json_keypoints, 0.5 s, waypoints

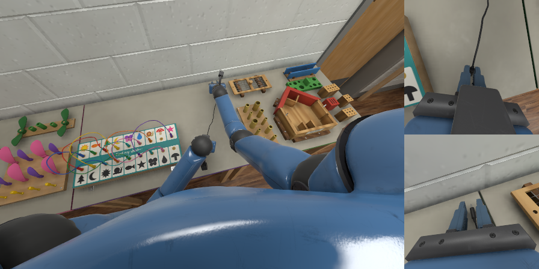R 799 -244 46, 86 -11 -50, -13 -99 0, 23. L 381 -92 73, 38 -16 -91, -38 -92 1, 11. Base. Camera 92 -13 769, 45 -9 -89, -20 -98 0
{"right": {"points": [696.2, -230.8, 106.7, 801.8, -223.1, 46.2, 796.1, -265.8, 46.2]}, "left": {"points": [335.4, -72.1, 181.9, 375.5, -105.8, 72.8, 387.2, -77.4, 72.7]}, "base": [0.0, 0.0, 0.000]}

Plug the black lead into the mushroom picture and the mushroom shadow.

{"right": {"points": [696.5, -230.7, 105.6, 801.9, -222.9, 44.9, 796.3, -265.6, 44.9]}, "left": {"points": [335.1, -70.2, 181.6, 377.8, -99.3, 72.8, 385.7, -80.1, 72.7]}, "base": [0.0, 0.5, 0.000]}
